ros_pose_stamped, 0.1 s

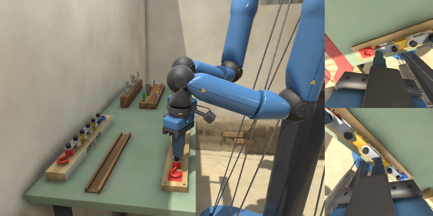R 369 23 72, 1 0 -100, 66 -75 1, 0. L 404 168 71, 0 0 -100, -69 -73 0, 0. Base. Camera 523 776 452, -11 -93 -36, -99 11 1
right_pose: {position: {x: 0.3690, y: 0.0231, z: 0.0717}, orientation: {x: 0.935, y: 0.353, z: 0.003, w: 0.002}}
right_gripper: {position: 0.0000}
left_pose: {position: {x: 0.4037, y: 0.1681, z: 0.0710}, orientation: {x: -0.929, y: 0.370, z: 0.000, w: 0.001}}
left_gripper: {position: 0.0000}
base: {forward: 0.0000, left: 0.0000, turn_left: 0.000}

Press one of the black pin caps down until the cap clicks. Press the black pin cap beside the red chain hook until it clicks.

right_pose: {position: {x: 0.3662, y: 0.0069, z: 0.0777}, orientation: {x: 0.935, y: 0.354, z: -0.001, w: 0.001}}
left_pose: {position: {x: 0.4060, y: 0.1697, z: 0.0573}, orientation: {x: -0.927, y: 0.374, z: 0.001, w: 0.001}}
base: {forward: 0.0000, left: 0.0001, turn_left: -0.001}
